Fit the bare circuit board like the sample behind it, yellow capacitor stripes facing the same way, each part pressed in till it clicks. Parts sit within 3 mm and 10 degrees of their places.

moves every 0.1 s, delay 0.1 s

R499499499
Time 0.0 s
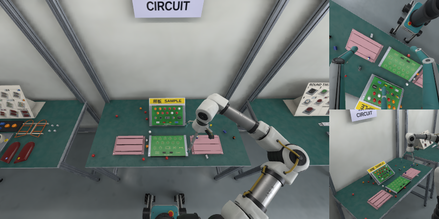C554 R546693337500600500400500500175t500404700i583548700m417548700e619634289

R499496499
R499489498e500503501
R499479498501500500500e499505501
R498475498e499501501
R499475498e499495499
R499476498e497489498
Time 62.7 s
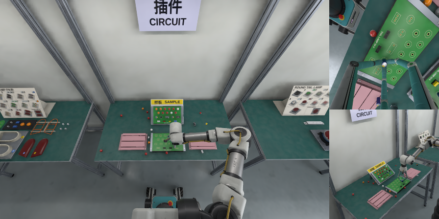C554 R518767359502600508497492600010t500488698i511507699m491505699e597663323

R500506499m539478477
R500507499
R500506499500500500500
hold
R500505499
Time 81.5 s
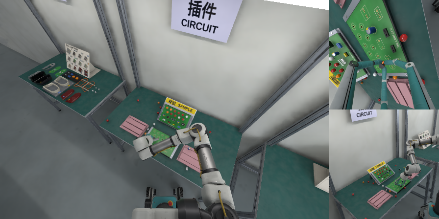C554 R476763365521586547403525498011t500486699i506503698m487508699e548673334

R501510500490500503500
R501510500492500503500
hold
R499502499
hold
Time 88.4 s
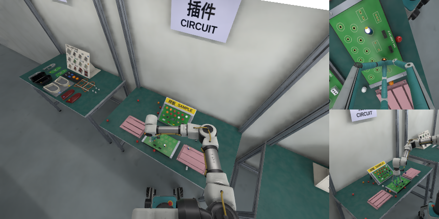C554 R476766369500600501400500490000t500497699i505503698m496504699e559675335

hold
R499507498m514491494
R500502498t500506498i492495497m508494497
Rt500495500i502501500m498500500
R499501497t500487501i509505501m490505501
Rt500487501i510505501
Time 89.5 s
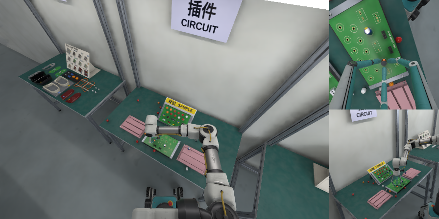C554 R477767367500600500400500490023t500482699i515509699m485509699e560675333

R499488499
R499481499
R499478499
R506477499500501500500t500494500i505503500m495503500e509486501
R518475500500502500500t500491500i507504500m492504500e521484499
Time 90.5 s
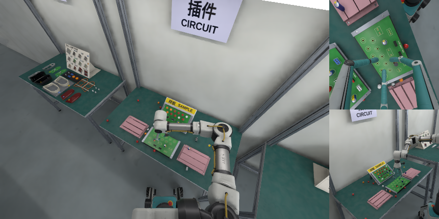C554 R495753367499600501400499498039t500474699i522513699m477513699e576667331

R562496500499506499500e549494479
R562497500499507500500e549494476
R561499500500507500500e547495474
R562500501500507500500e543498473
R562502501500506499500e540498472
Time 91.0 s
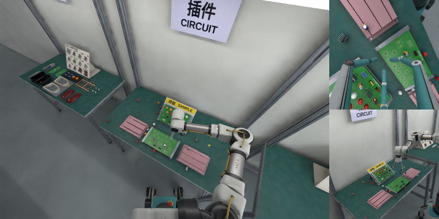C554 R522752368499600500400499508039t500474699i522513699m477513699e598665322

R562503501500506499500e539498470
R562504500500506499500e536498470
R561506500500507500500e533499470
R559508500500506500500
R553511500500506500500
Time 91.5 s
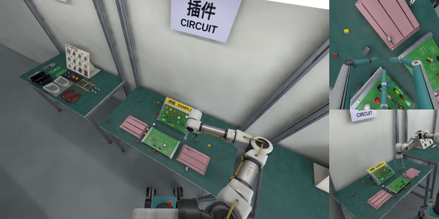C554 R550754368500600500402499518039t500474699i522513699m477513699e615663308

R544514500500505499500
R532517500500504499500
R518518500
R508515500
hold
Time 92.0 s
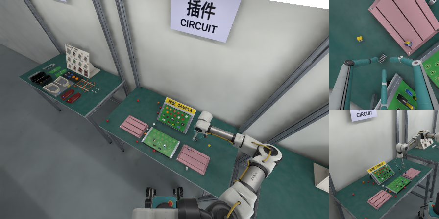C554 R566761369500600500403500524039t500474699i522513699m477513699e622665300

R499503498500501500500
hold
R499499499
hold
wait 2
R499507499500501499500
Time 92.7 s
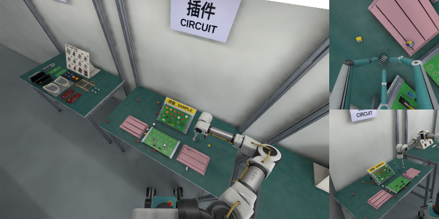C554 R566763369500600500403500524039t500474699i522513699m477513699e622666300

R498515500500503499500
R498519500
R499516500
R499513499
R499510499501500500500
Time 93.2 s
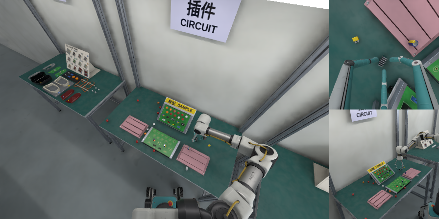C554 R566769369500600500404501527039t500474699i522513699m477513699e621669301

R499506499
hold
hold
hold
Rt500502500i498499500m502499500
Rt500505500i496498500m504498500
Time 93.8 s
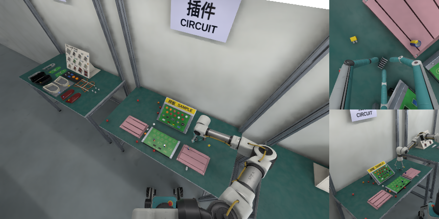C554 R566771369500600500404500527039t500474699i522513699m477513699e621671301

hold
Rt500505500i496498500m504498500
Rt500505500i496498500m504498500
Ri496498500m504498500
Rt500505500i496498500m504497500
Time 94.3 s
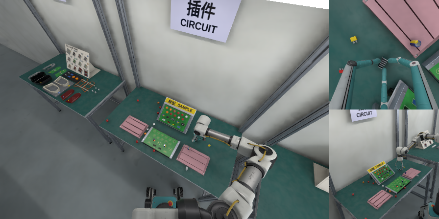C554 R566771369500600500404500527025t500482699i516510699m483510699e621671301

Rt500500501i496497500m504497500
Rt500499500i496497500m504497500
Ri496497500m505497500
Rt500501499i496497500m505497500
Ri500499500m501499500
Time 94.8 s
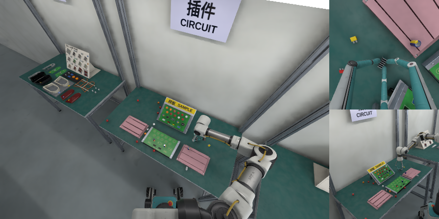C554 R566771369500600500404500527018t500481700i512507700m488507700e621670301

Rt500511497i490493496m510493496
Rt500520493i479487490m521487490
Rt500527489i471482484m529481484
Ri476483486m524483486
Rt500524491i478483488m522483487
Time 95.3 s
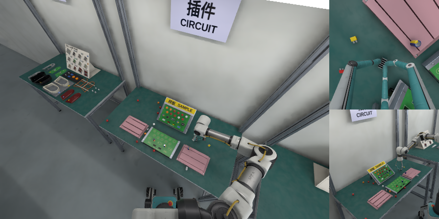C554 R566771369500600500404500527008t500484699i504506697m496506698e621671301

Ri479482488m522482487
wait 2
R497490499500498500500e500493501
R493481498500495500500
R481474497500489500500i480481487m521481487
R468475495500483500500
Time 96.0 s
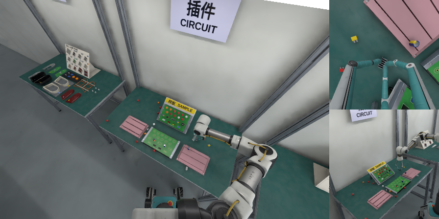C554 R565769369500600500403500525008t500484698i504506697m496506698e621669301

R457478494500479500500
R453482493500477500500
R451486493500477500500
R451488492500477500500i480480488e478496522
R450490492500477500500
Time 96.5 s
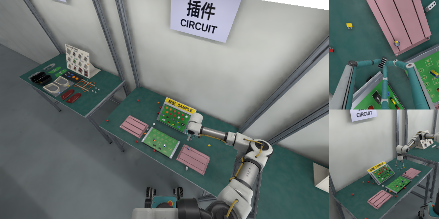C554 R548761367500600501400500495007t500483698i504506697m496506697e615667308

R450491492500477500500
R450492493500477500500
R450493493500478500500
R450495493500478500500i481480488m520481488
R449496492500478500500e468499521
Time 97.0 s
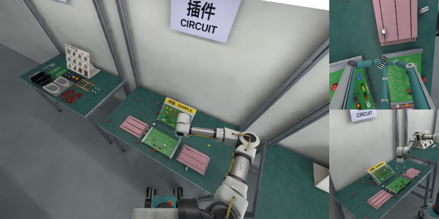C554 R527757364500600500408500461007t500483698i504505697m496506697e604666318

R450497492500477500500
R450497492500477500500
R450499493500477501500
R450500493500478501500t500525491i482479488m519481488
R452504493501479500500
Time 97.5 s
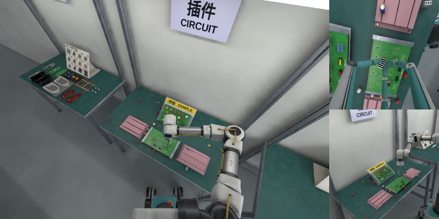C554 R505756361500600500427500432007t500483699i504505697m496505697e588666327

R457507494501481500500
R468511495501484500500e474505508
R480513496500489501500
R491510497500494501500
R497505498
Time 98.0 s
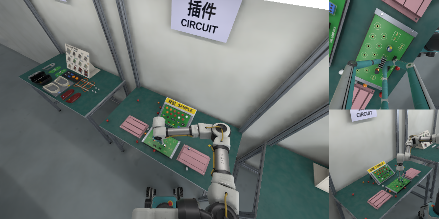C554 R489760359500600500448500414007t500483699i504505697m496505697e575668331

hold
Ri482479488m518481489
hold
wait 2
R498504499501503499500i483478488m517481489
R497508499502505498500
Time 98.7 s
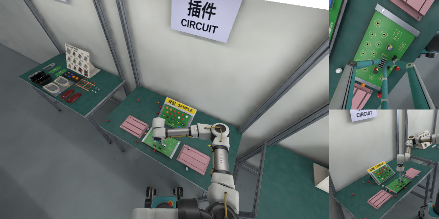C554 R488761358499600500450500414007t500483699i504505697m496505697e574669331

R497511499502506498500
R497510499502505498500
hold
R499503499
hold
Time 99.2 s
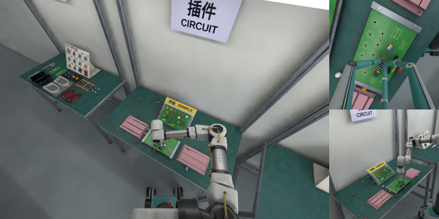C554 R488765359502600503444503417007t500482699i504505697m496505697e572672332

hold
Rt500526490i484478489m516481490
hold
hold
R499500498500500501500
R499501498499500502500
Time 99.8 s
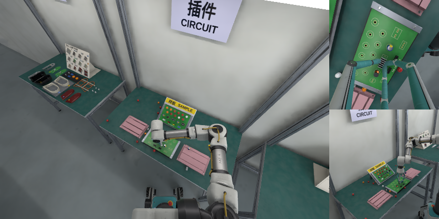C554 R488766359502600503444503417007t500482699i504504697m496504697e572672332

R499503498
R499503499
R499503499
R499503499i485478489m515481491
hold
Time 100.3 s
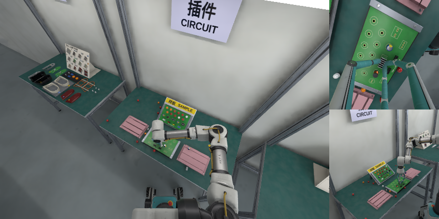C554 R487767358500600502444501417007t500482699i504504697m496504697e573673331

R500502499
hold
hold
Rm513482490
R499499499
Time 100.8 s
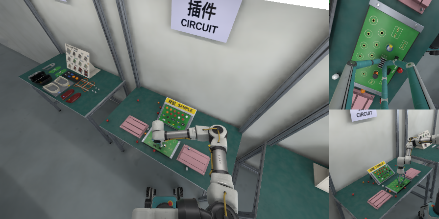C554 R487768358500600502444501417007t500482699i505504697m496504697e573673331

hold
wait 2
Rt500514495i492490495m507491496
Rt500501500i500500501m500500501
Rt500499500i501500500m499500500
Rt500499500i501501500m499500500
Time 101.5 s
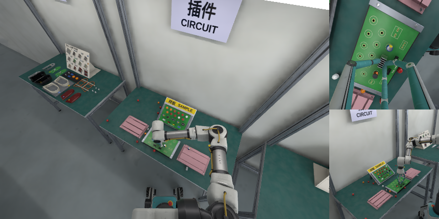C554 R487768358500600502444501417009t500481699i505504697m495505698e573673331

Rt500498500i502500499m498500499
Rt500498500i502501500
Rt500497500i503501500m497501500
Rt500498500m497501500
Rt500501500i501500500m498501500
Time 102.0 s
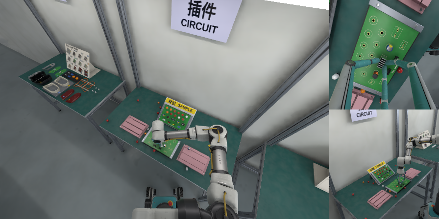C554 R487768358500600502444501417015t500477699i508506697m493506697e573673331

Rt500503500
Rt500501500i508504501m492504501
R499497499i509505501m490504501
R499496499i509504501m491504501
R499494499t500499500i505502501m495502501
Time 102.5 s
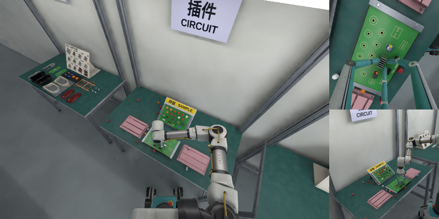C554 R487768358500600502444501417025t500478699i515509698m485510698e573673331

R500493499
R500491499
R499489499
R499487498
R500489500t500504500i496498500m503498500
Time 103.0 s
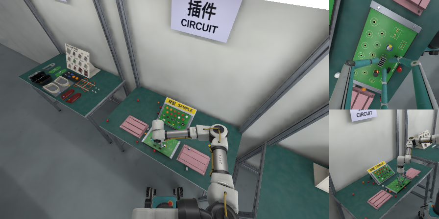C554 R488765358500600502444502417033t500477699i520511699m480512699e573672331

R502495503498500500500
R503500504t500504500i496498500m503498500
R502501503t500504500i496498500m503498500
Rt500504500i496498500m503498500
Rt500504500i496498500m503498500
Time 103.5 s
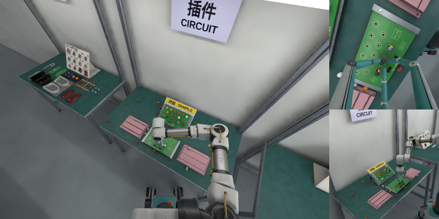C554 R489763359500600500444500417023t500482699i515509699m484509699e574671331

Rt500504500i496498500m503498500
Rt500504500i496498500m503498500
Rt500504500i496498500m503498500
Rt500504500i496497500m503498500
R499501499t500504500i497497500m503498500
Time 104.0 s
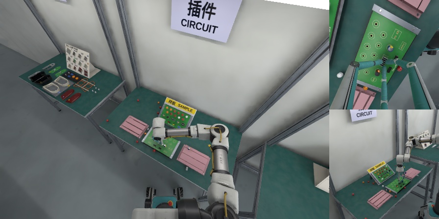C554 R489763359500600500444500417010t500488699i509506699m489506699e574671331

R499504499t500504500i496497500m503498500
R499507499t500504500i496498500m503498500
R499507499t500504500i496498500m504498500
R499507500t500505500
R499510499t500504500m504498500
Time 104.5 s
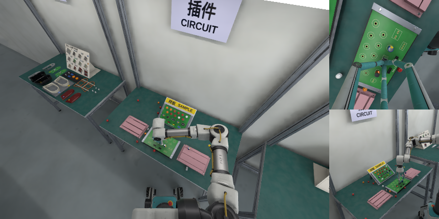C554 R489765360500600500444500417001t500494699i505503700m493504699e574672331

R499512499m504498500
R499513499t500509496i488492495m511493495
R499514499t500518492i477486489m522487489
Rt500525488i469481482m531482483
hold
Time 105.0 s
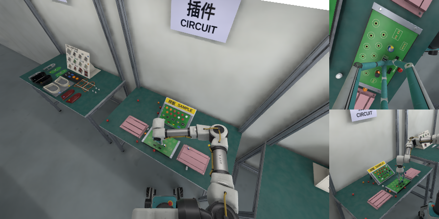C554 R488765361500600501444500417000t500496699i504503699m495503699e573673333

hold
Ri470482484
hold
R499509498t500520492i474484487m525485487
R499504498t500506496i488492494m512493494
R499501498t500491500i505502500m495502500
Rt500486501i511506501m489506501
R500500499t500489502
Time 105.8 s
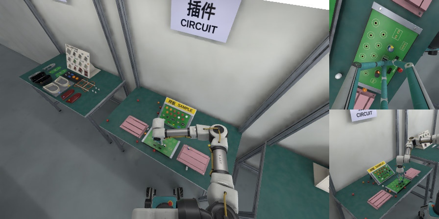C554 R488765360500600500444500417000t500494697i504502697m495502697e573672332

Rt500492502i510506502m491506502
Rt500498501i509505503m492505503
Ri508504503
R499496498e500495501
R499489498m495503502
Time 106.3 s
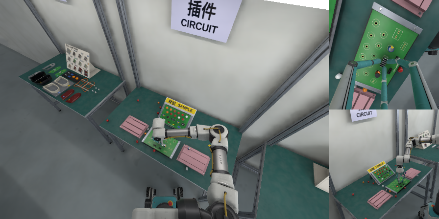C554 R489765360500600500444500417019t500482700i513508698m487508698e574672331

R499482498m495503502
R499478499i499500500m500499500
R506475498t500497500i500500499m499500499
R519472496500499499500
R536473492
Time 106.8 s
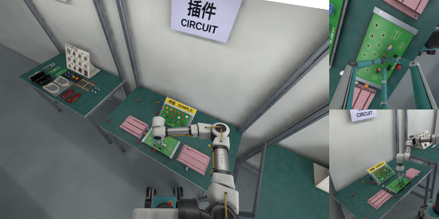C554 R489758359500600500444500417026t500482700i517510700m483510700e575668331

R551478489500498500500
R561485487500498500500e556487476
R565491486499498500500
R566495487499498500500
R566499486499498499500
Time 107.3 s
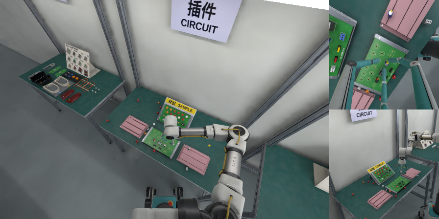C554 R511750355500600501446500416029t500479700i518510699m482510699e596662323

R565503486500497499500
R563507486
R558511488500498499500e541500460
R549516489e533501465
R535519493500498500500
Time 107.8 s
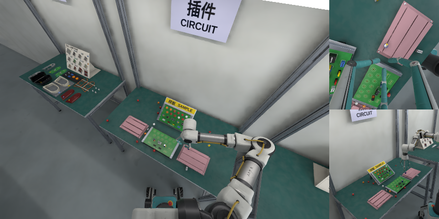C554 R539752350500600500449500414029t500479700i518510699m482510699e618662306

R520521495
R508517498
R502510498
hold
hold
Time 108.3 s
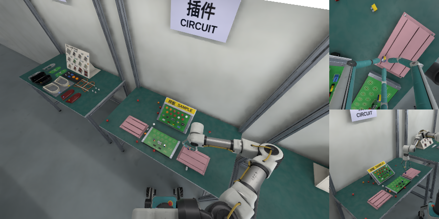C554 R549760348499600500450500413029t500479700i518510699m482510699e623664299

hold
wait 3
R499507500
R498515501500500499500
R498520501
R498517500
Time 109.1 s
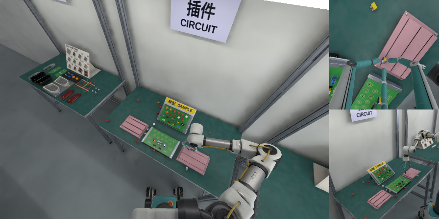C554 R548764349500600500450500413029t500479700i518510699m482510699e622665300

R500513499
R500510498
R499506499
hold
R499500499
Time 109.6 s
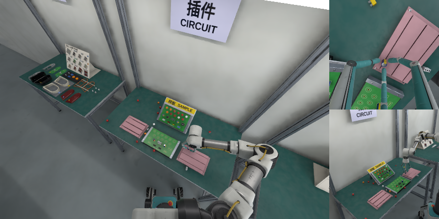C554 R549769349500600500450500413029t500479700i518510699m482510699e621668301

hold
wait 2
Rt500504500i498499500m502499500
Rt500506500i496498500m504498500
Rm504498500
Rt500506500i496497500m504498500
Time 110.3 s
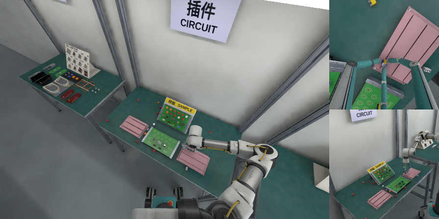C554 R549769348500600500450500413024t500483700i516509699m483509699e621668301

Rt500506500i496497500m504498500
Rt500506500i496497500m504498500
Rt500502499i499499499m501499499
Rt500513494i484491493m516490493
Rt500526488i469482484m531482484
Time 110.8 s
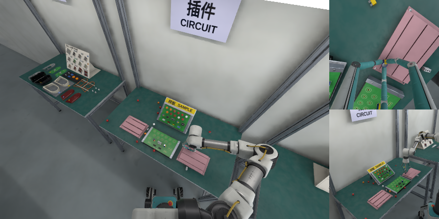C554 R549769349500600500450500413015t500488700i513507700m487508700e621668301

Rt500534484i459476476m541476476
Rt500531485m541476476
Rt500530486
Rt500529487i460478477m542476476
hold
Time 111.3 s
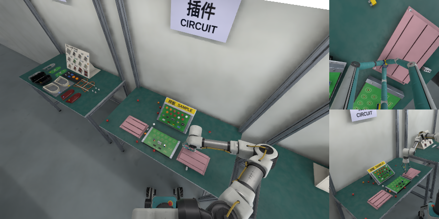C554 R549769348500600500450500413010t500492697i511506699m488507699e621668301

hold
R498489499
R496480500499501500500
R483472505499501501500t500528487i459478476
R467472510499501501500e483489521
R451476514498501502500e471491532
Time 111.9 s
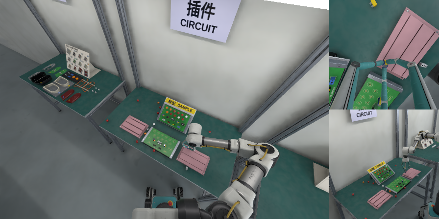C554 R545763350500600500450499414010t500492697i511506699m488508699e621666302

R443480517
R439485517498502502500
R438488518498502502500t500528488i458479476m542476475
R438492518498502502500
R438493518498501502500e452502530
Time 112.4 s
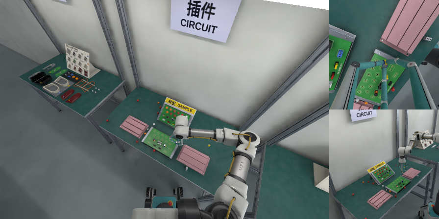C554 R521756357497600496448495415010t500492697i511506699m488507699e605664317

R438495518499501503500e451502527
R438496518499501503500
R438498517499502502500
R438500518499502502500
R439502517499502502500t500527488i458480476m543477475
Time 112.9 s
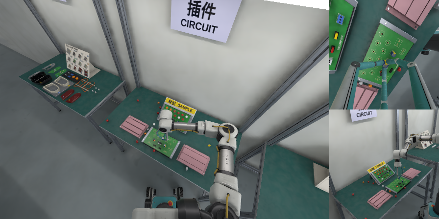C554 R494754365494600493446491416010t500492697i511507699m488507699e582665329

R442504517499501502500e445507512
R448507514499501502500e450507508
R457510512499501502500
R470514508
R482514505
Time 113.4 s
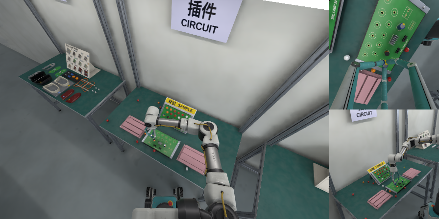C554 R471758371491599491445487418010t500492697i511507699m488508699e559669334

R491510502
hold
Rt500526489i457480475m544477474
hold
hold
hold
